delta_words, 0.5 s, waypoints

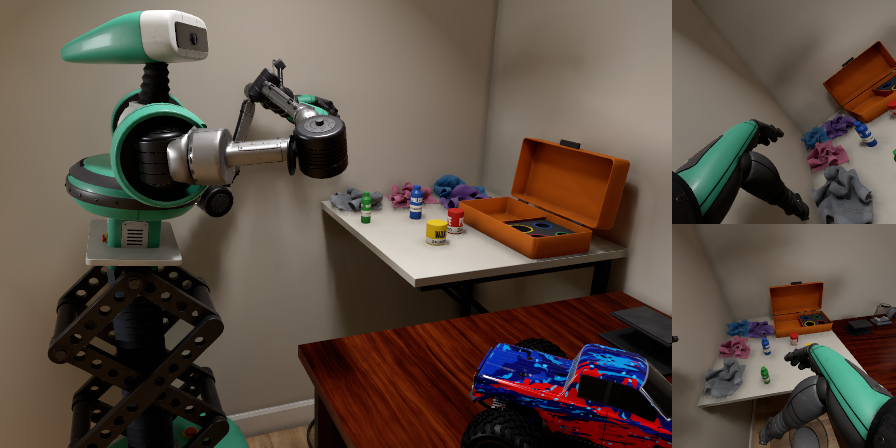R -46 236 1447, 6 77 63, 100 0 -9, 96, tips 15 -12 123, 21 106 124, 4 106 125, -13 107 122, -28 104 102. L -43 240 1695, 52 83 20, -78 56 -29, 96, tips 15 12 123, 21 -106 124, 4 -106 125, -13 -107 122, -28 -104 102. Base. Camera 498, 0 31 95, 100 -1 0

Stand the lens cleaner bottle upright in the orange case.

R near 1t500500500i500500500r500500500l500500500 L near 1 B521498499
